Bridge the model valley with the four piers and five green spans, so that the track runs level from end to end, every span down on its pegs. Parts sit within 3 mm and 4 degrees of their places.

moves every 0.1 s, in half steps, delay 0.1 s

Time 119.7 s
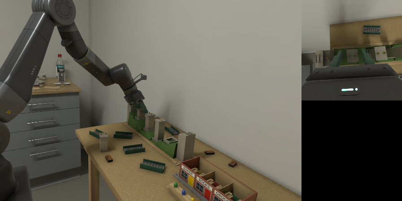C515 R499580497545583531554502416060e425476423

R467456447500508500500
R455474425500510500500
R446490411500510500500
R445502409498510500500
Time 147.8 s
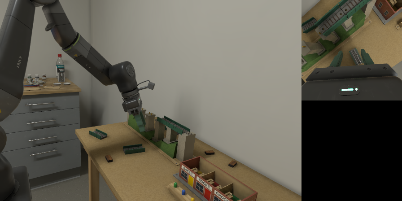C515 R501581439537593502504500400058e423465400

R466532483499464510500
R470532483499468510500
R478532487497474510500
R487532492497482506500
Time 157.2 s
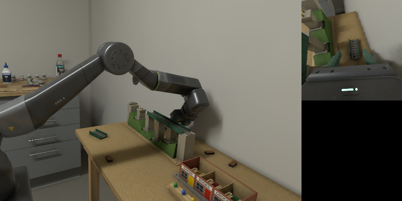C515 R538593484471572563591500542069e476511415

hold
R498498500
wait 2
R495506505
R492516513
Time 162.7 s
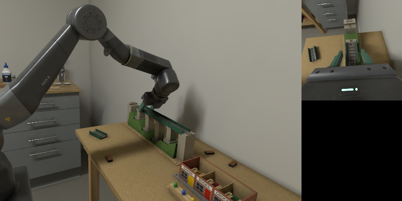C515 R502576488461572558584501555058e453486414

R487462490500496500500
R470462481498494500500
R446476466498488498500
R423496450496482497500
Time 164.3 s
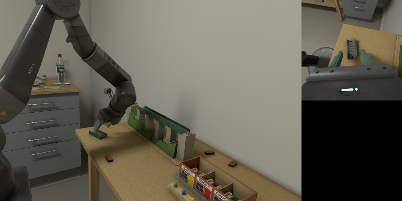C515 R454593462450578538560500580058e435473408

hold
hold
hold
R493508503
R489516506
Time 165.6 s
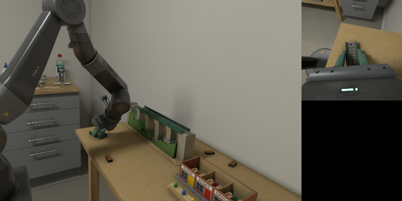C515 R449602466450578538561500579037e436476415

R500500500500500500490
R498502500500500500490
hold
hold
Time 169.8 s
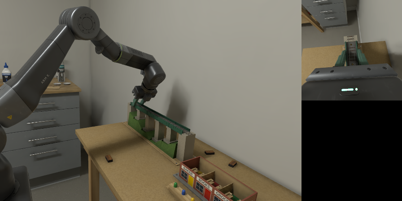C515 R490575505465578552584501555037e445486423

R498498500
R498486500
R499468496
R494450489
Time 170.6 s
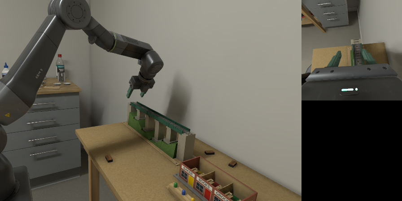C515 R485562499465578552584501555068e439479417

R441468420
R444476425
R451480432
R461484448
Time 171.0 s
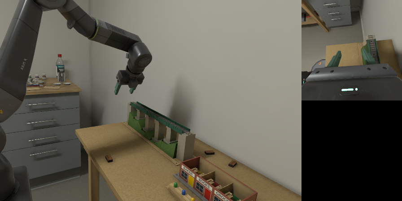C515 R473555482466578552584501554068e428468403

R471488463
R483494479
R493496491
hold
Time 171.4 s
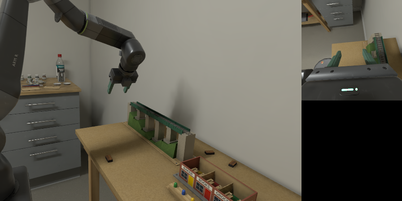C515 R468553476466578552584501555068e421464396

hold
hold
hold
hold
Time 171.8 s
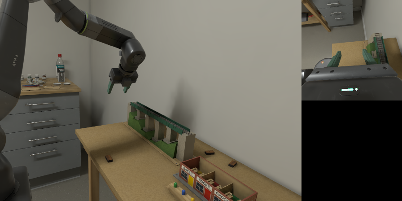C515 R468553476465578552584501555068e421463396

hold
hold
hold
hold
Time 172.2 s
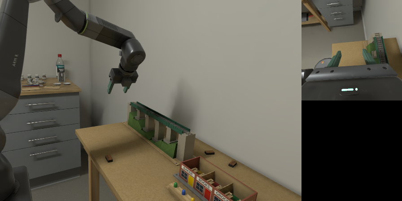C515 R468553476465578552584501555068e421463396

done
